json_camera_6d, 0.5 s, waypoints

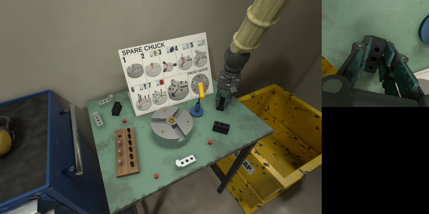R 285 -27 767, 4 70 72, -93 -24 28, 24. Camera 582, -4 -70 -71
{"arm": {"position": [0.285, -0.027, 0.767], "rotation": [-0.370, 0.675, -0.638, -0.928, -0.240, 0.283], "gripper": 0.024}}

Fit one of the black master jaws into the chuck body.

{"arm": {"position": [0.284, -0.040, 0.754], "rotation": [-0.368, 0.677, -0.638, -0.929, -0.240, 0.281], "gripper": 0.000}}
